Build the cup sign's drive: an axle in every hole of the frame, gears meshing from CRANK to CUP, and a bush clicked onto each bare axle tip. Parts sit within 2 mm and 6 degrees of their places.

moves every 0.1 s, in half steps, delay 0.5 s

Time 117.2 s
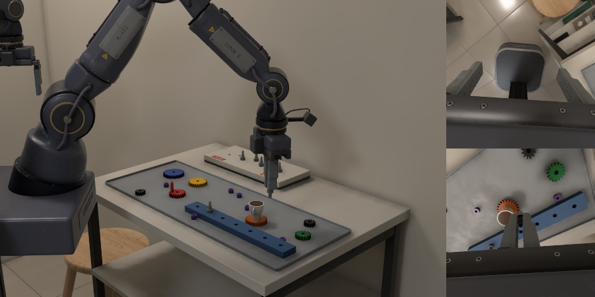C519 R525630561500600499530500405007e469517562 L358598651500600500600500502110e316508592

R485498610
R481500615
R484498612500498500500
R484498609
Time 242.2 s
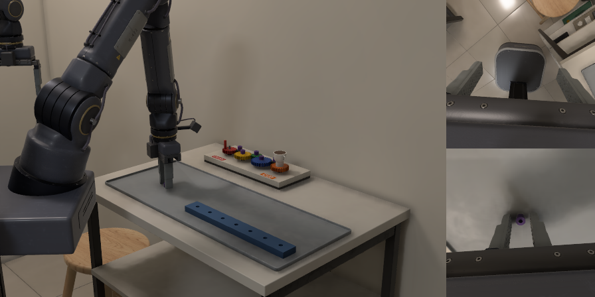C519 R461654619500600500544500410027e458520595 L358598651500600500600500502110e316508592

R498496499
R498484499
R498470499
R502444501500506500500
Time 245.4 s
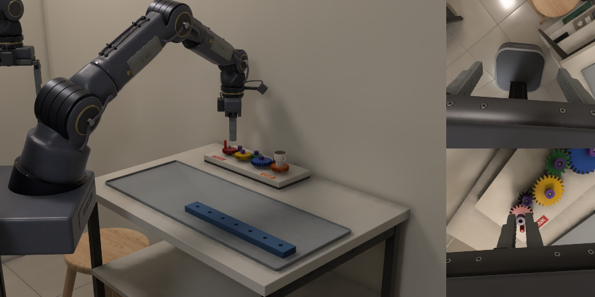C519 R507638669500600500499500400013e467543611 L358598651500600500600500502110e316508592

R484514498
R491514498
R497514498
R497512498
R497512498
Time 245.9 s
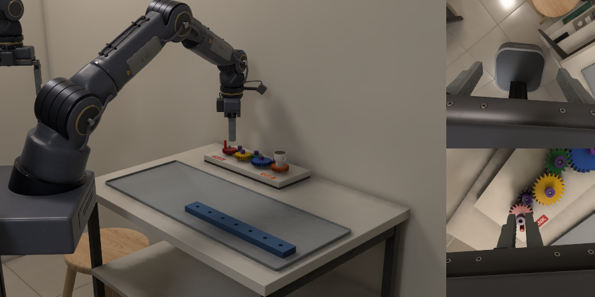C519 R506638669500600500499500400013e467543611 L358598651500600500600500502110e316508592

R498510499
R498506499
R498500499
hold
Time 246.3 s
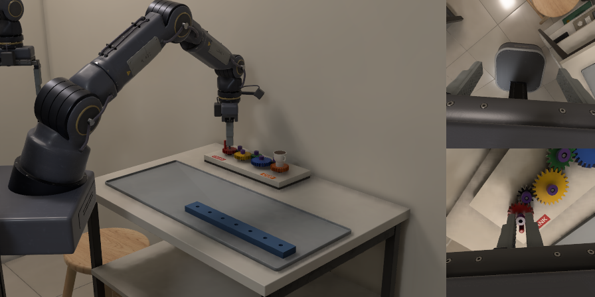C519 R504642669500600500499500400013e467544611 L358598651500600500600500502110e316508592

hold
R498498499500502500510
R498498499500502500507
hold
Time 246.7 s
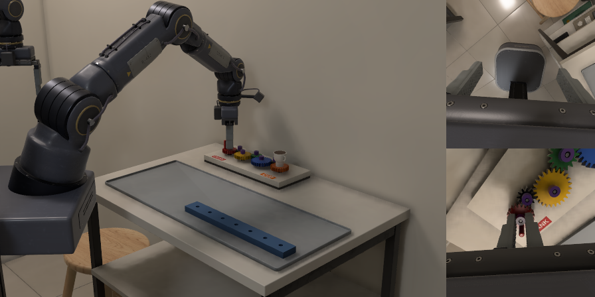C519 R504644669500600500499500400013e467545612 L358598651500600500600500502110e316508592

hold
hold
hold
R498490496
R498480496
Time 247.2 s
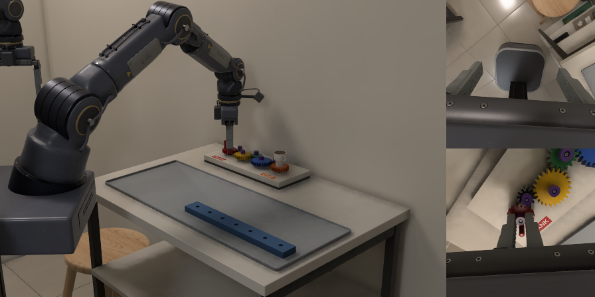C519 R504644669500600500498500400020e467545612 L358598651500600500600500502110e316508592

R498474499500490500500
R498480499500476500500
R498488499500466500500
R498492496500462500500
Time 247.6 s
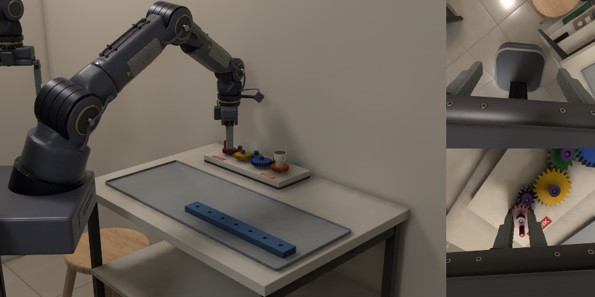C519 R504644669500600500498500400020e467545612 L358598651500600500600500502110e316508592

R498490499500462500500
R498488499500462500500e511502489
R500488497501462498500e511500489
R500488497500462500500
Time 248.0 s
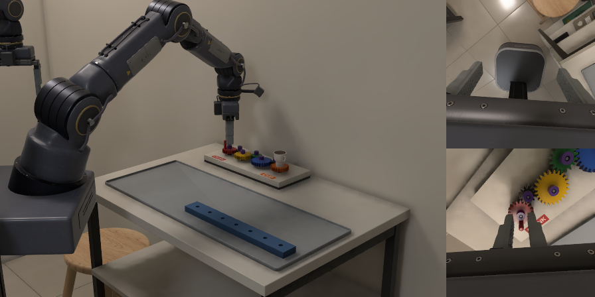C519 R504640669500600500513500401020e467543611 L358598651500600500600500502110e316508592

R498488499500462500500
R498490499500462500500
R500488497500462500500
R497488498500462500500
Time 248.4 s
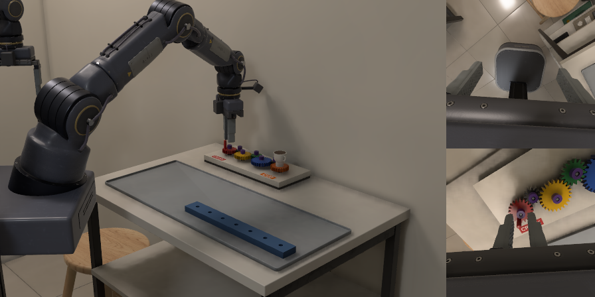C519 R504638669500600500540500408020e469543609 L358598651500600500600500502110e316508592

R498488499500462500500
R498490499500462500500
R500490497500464500500
R502490497500462500500
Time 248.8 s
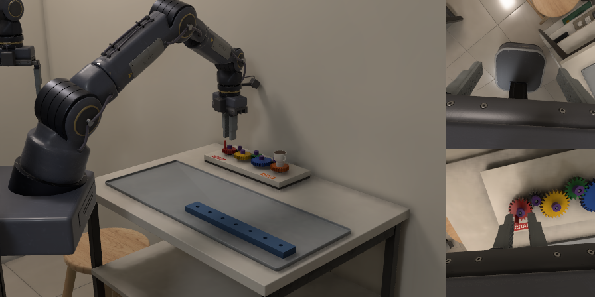C519 R504636669500600500561500420020e470542608 L358598651500600500600500502110e316508592

R502494497502462501500
R501500498503462500500
R501504498501466498500
R498502499500470500500
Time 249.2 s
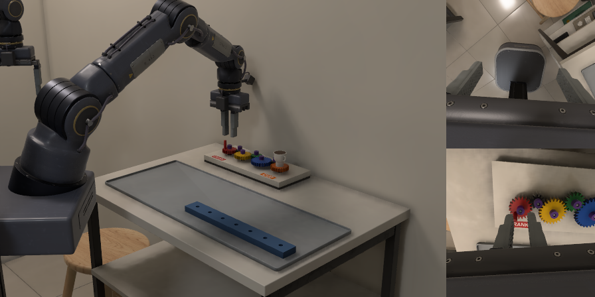C519 R504635669500600500580500440020e471542607 L358598651500600500600500502110e316508592

R498502499500478500500
hold
hold
hold
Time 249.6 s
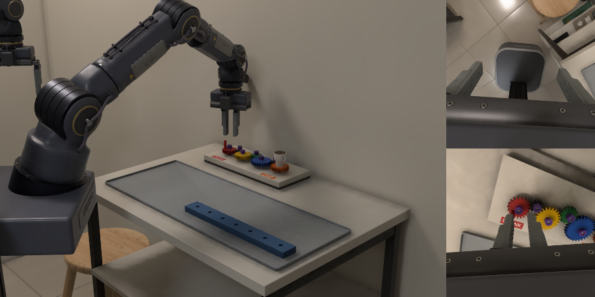C519 R505634669500600500594500467020e472543605 L358598651500600500600500502110e316508592

R497496498500500500480
hold
hold
hold
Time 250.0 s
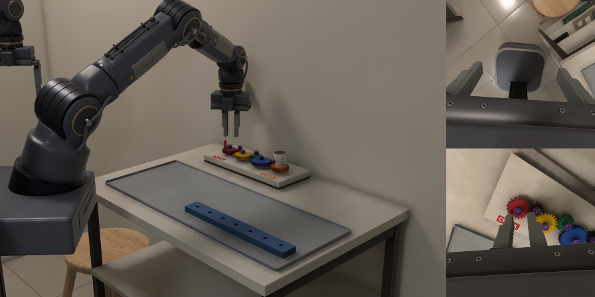C519 R505635669500600500597500477020e473543605 L358598651500600500600500502110e316508592

hold
R500498497
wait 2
R498510499
R498530499
R497540498
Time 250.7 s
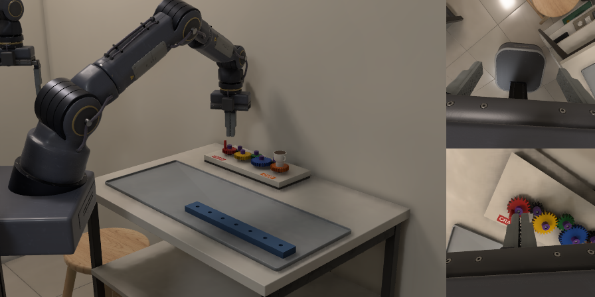C519 R505635669500600500597500476000e473543605 L358598651500600500600500502110e316508592

R497534498
R500524497
R500526497
R500532497
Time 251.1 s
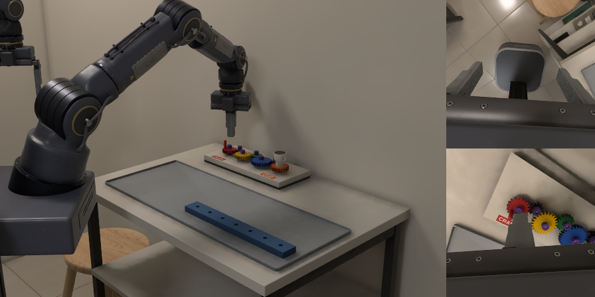C519 R505637669500600500597500476000e473545606 L358598651500600500600500502110e316508592

R498534496
R500536497
R500538497
R500520497
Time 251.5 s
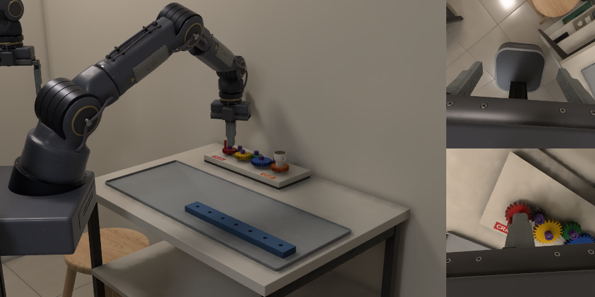C519 R505642669500600500597500476000e474547607 L358598650500600500600500502110e316508592

R500488497
R513476490
R538478481
R540498478
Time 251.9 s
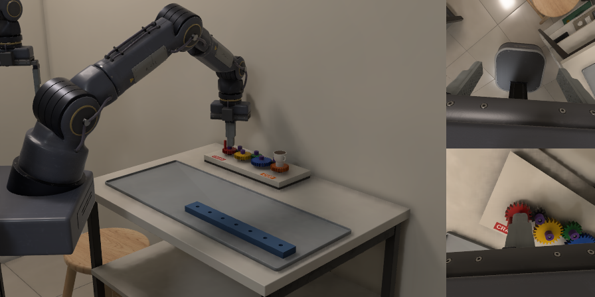C519 R505642669500600501597500476000e474547607 L357598650500600500600500502110e316508592

R523516487
R502526497
R498526499
R497532498
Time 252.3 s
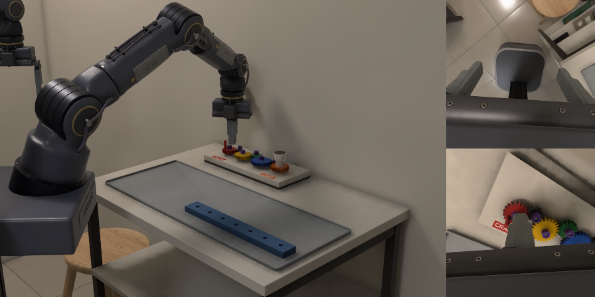C519 R507640668500600500597500477000e474546606 L358598651500600500600500502110e316508592

R498536496
R498536496
R498538496
R498520496
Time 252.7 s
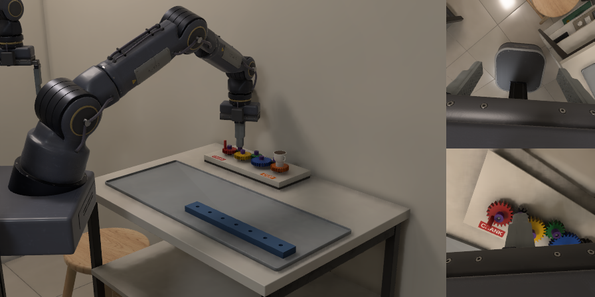C519 R512642666500600500597500476000e476548605 L357598650500600500600500502110e316508592

R498488496
R502476478
R509478446
R509496436
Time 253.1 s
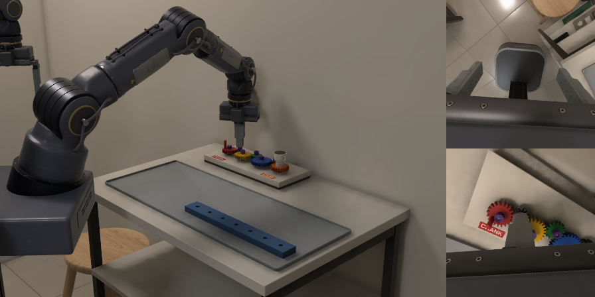C519 R512642666500600501597500476000e476549606 L357598650500600500600500502110e316508592

R504516462
R499526492
R500528500
R498530499
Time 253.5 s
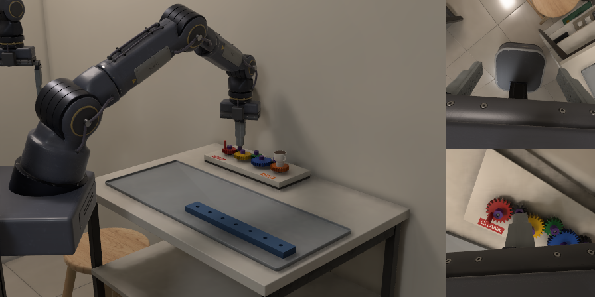C519 R512640664500600500597500476000e476547605 L358598651500600500600500502110e316508592

R498534499
R498536499
hold
hold
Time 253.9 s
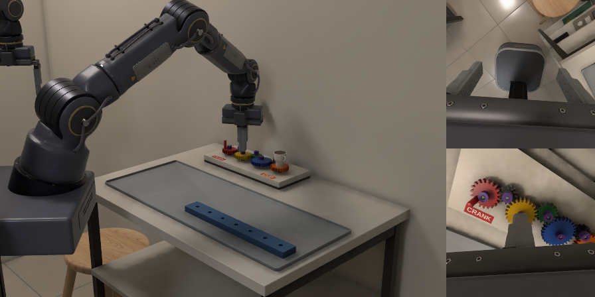C519 R513642657500600500597500476000e477544600 L357598650500600500600500502110e316508592

R498504499e505504496
R505478496
R537476488
R564486479
R550510481
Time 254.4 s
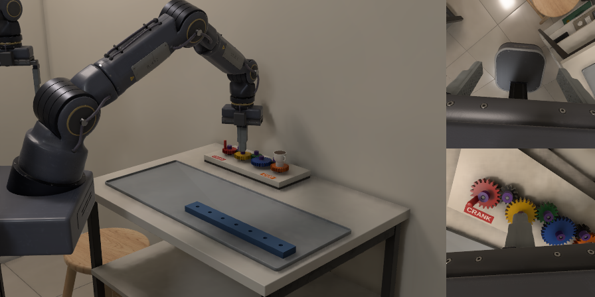C519 R513642657500600501597500476000e477544600 L357598650500600500600500502110e316508592

R519522492
R498526499
R497528498
R497534498
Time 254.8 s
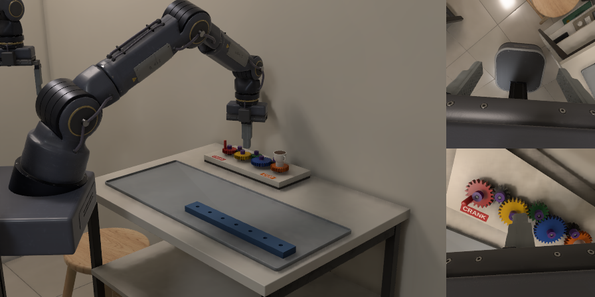C519 R518640656500600500597500476000e478544599 L358598651500600500600500502110e316508592

R498538496
hold
R498532496
R498506496
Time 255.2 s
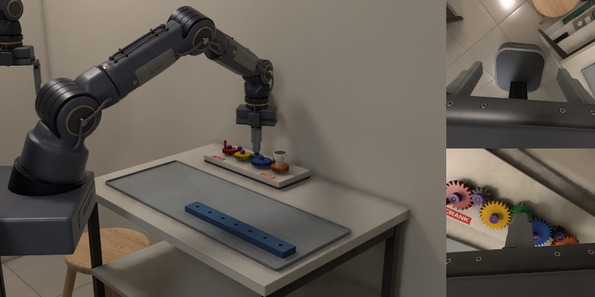C519 R523642654500600501597500476000e481548598 L357598650500600500600500502110e316508592

R500478490
R510476457
R518484425
R514510437
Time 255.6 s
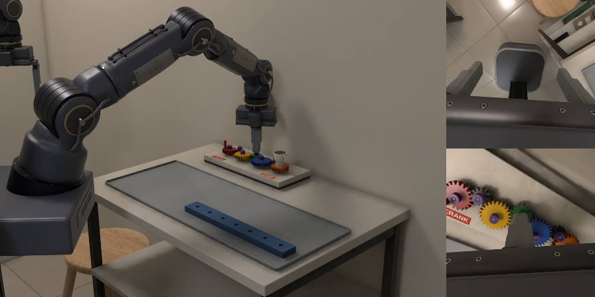C519 R523642654500600501597500476000e481549599 L357598650500600500600500502110e316508592

R503522477
R497528498
R496528499
R497534498
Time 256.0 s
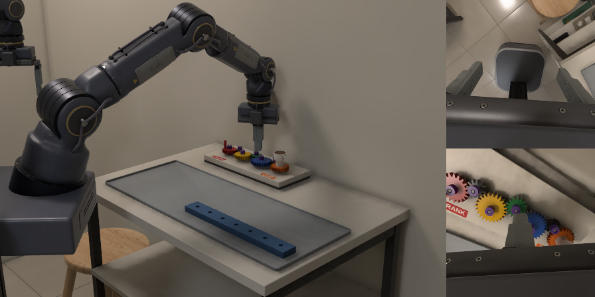C519 R526640647500600500597500476000e481544593 L358598651500600500600500502110e316508592

R497536498
R496538499
R496532499
R497506498
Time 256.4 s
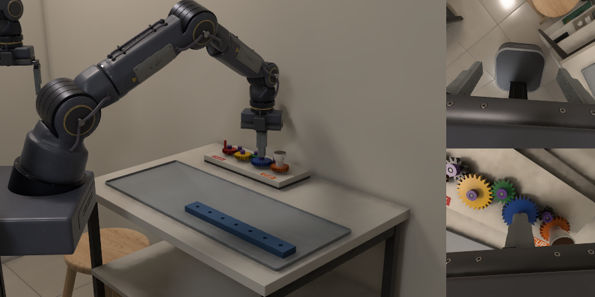C519 R526642644500600501597500476000e482544592 L357598650500600500600500502110e316508592

R502478497
R534476489
R566486480
R553512481
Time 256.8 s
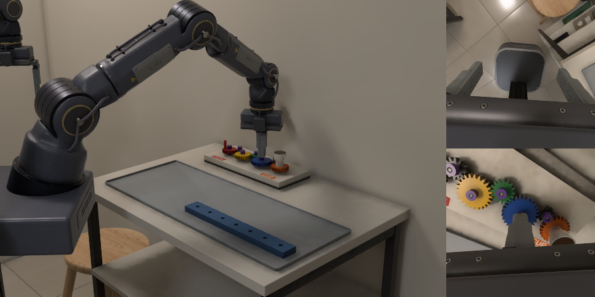C519 R526642644501600501597499476000e482544593 L357598650500600500600500502110e316508592

R521522493
R498526499
R497528498
R497534498
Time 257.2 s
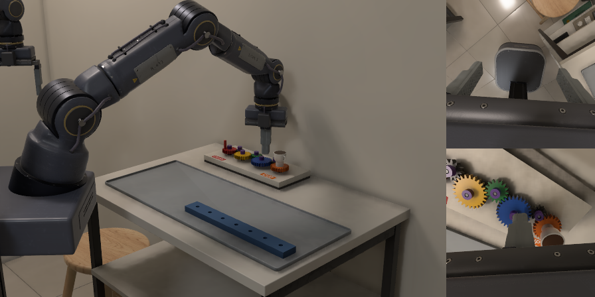C519 R531640643500600500597500476000e482544592 L358598651500600500600500502110e316508592

R497538498
hold
R497534498
R497514498
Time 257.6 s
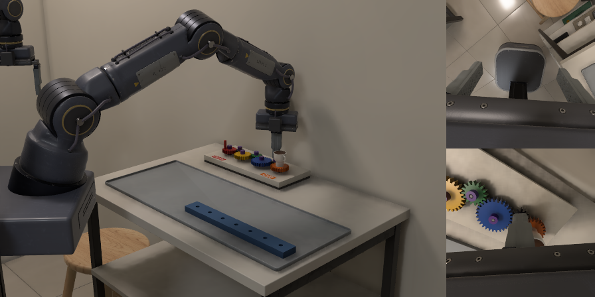C519 R536642641500600500597500476000e485549592 L357598650500600500600500502110e316508592

R497488498
R497462498
R497442498
R497456498
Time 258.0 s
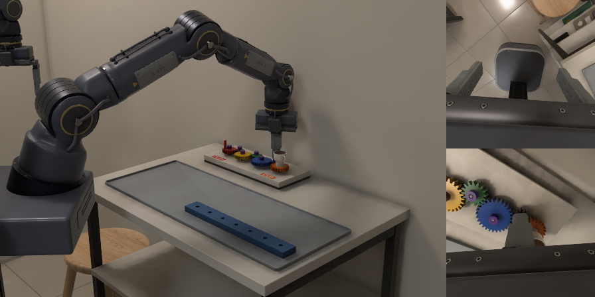C519 R536642641500600501597500476000e485550592 L357598650500600500600500502110e316508592

R497480498
hold
hold
R495474496500500500540
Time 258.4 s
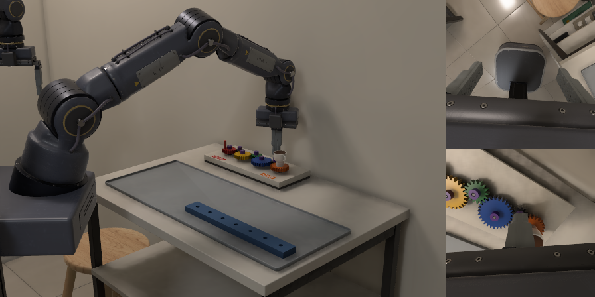C519 R536638641500600500597500476000e485548592 L358598651500600500600500502110e316508592

R489450491500500500540
R469430478500500500540e481444470
R448428462500500500540
R429446447500500500540
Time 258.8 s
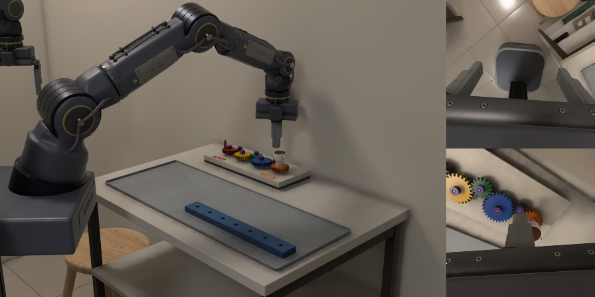C519 R536634641500600500597500476000e484545591 L358598651500600500600500502110e316508592

R417472438500500500540
R414490435500500500528
R420498440
R436504452
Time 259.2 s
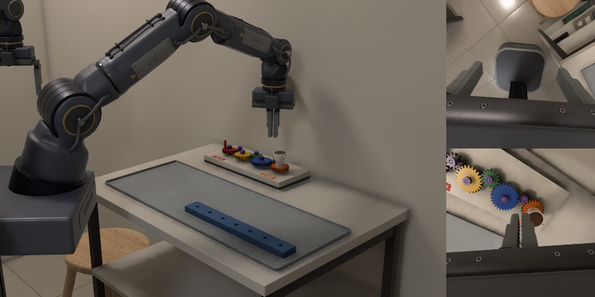C519 R532624638500600500597500476010e481539588 L358598651500600500600500502110e316508592

R455506467
R475504480
R491500493
hold
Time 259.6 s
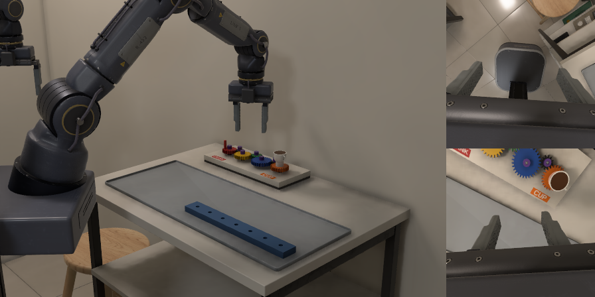C519 R516619626500600500597500476060e471522577 L358598651500600500600500502110e316508592

hold
hold
hold
hold
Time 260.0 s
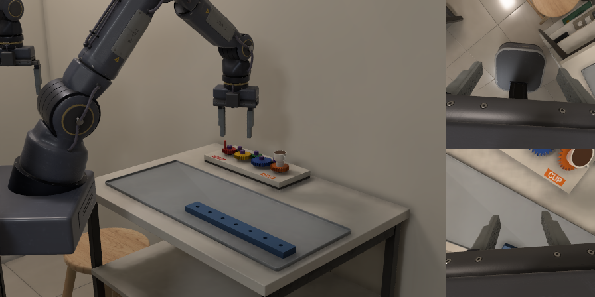C519 R508620620500600500597500476060e466516572 L358598651500600500600500502110e316508592

hold
hold
hold
hold
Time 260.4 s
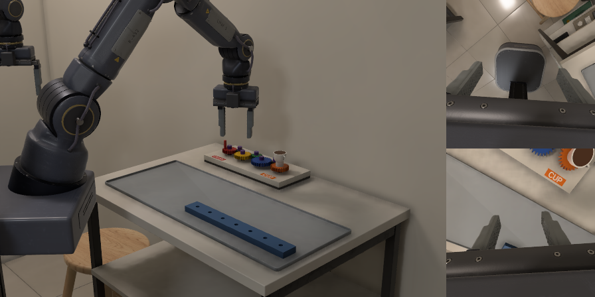C519 R508620621500600500597500476060e466516572 L358598651500600500600500502110e316508592

hold
hold
hold
hold
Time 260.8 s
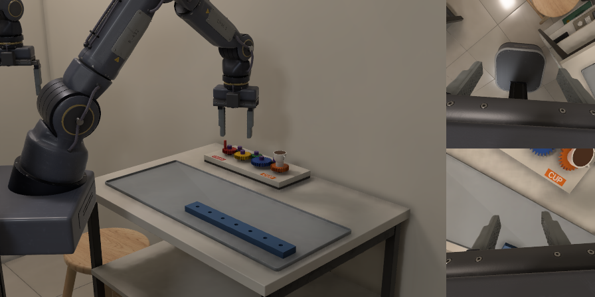C519 R508620621500600500597500476060e466516572 L358598651500600500600500502110e316508592

done
